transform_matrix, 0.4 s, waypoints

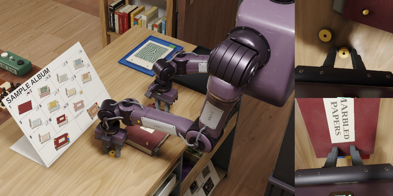R 432 -31 50, 0 0 -100, 100 -1 0, 30. L 482 233 16, 0 0 -100, -98 -19 0, 36. Base. Camera -226 1040 1204, 43 -63 -65, -83 -56 0
right matrix: 0.005 1.000 0.000 0.432 1.000 -0.005 0.002 -0.031 0.002 0.000 -1.000 0.050; gripper: 0.030
left matrix: 0.195 -0.981 -0.002 0.482 -0.981 -0.195 -0.003 0.233 0.002 0.002 -1.000 0.016; gripper: 0.036
base: 0.000 0.000 0.000

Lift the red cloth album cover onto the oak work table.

right matrix: 0.002 1.000 -0.001 0.431 1.000 -0.002 0.001 -0.048 0.001 -0.001 -1.000 0.059; gripper: 0.070
left matrix: 0.097 -0.995 0.001 0.475 -0.995 -0.097 -0.001 0.227 0.001 -0.001 -1.000 0.047; gripper: 0.076
